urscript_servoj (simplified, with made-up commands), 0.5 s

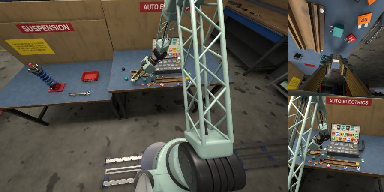R joints -1 49 111 65 48 -153, 726 236 905, -8 67 -74, -99 -11 1, 26. Torso joints 166. Base. Camera 52 203 1585, 57 -5 -82, -9 -100 0
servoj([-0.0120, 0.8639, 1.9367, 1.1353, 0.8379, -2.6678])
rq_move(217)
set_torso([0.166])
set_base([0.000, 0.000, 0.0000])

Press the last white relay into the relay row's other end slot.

servoj([-0.0782, 0.7866, 1.7540, 0.5192, 0.7190, -1.9872])
rq_move(231)
